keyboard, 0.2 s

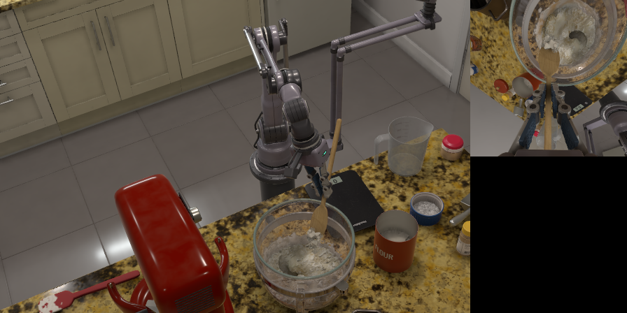R 104 1153 1037, 24 96 -13, -79 27 54, 9. Camera 2345, -7 70 71, 100 9 0

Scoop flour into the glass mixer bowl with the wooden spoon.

> a22 f2 s11 i5 l7 x9
